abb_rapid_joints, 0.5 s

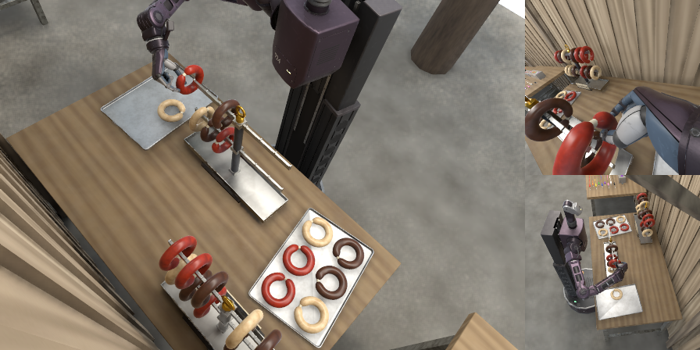R joints 48 66 -53 112 116 -55 23, 405 -122 296, -48 66 -58, 86 47 -18, 11, tips 12 22 104, 13 53 105, 6 37 52, -8 36 47, -18 35 43. Torso joints 708. Base. Camera 693 633 1158, -35 -37 -86, -85 52 12
MoveAbsJ [48.5,66.2,-52.7,112.1,115.9,-54.5,23.1], vmax, fine, tool0;
g_MoveTo 10.8;
Set_thumb [12.3,22.0,103.9];
Set_index [13.2,53.2,104.7];
Set_middle [5.6,37.5,52.3];
Set_ring [-8.3,35.7,47.2];
Set_little [-18.5,35.4,42.9];
Set_torso [707.7];
Set_base [0.0,0.0,0.0];

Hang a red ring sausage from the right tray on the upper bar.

MoveAbsJ [51.7,58.4,-58.0,121.8,98.7,-48.6,43.9], vmax, fine, tool0;
g_MoveTo 0.0;
Set_thumb [17.2,39.0,98.9];
Set_index [15.9,35.9,98.0];
Set_ring [-8.4,35.6,47.2];
Set_little [-18.1,35.1,42.8];
Set_base [-0.1,0.1,0.0];
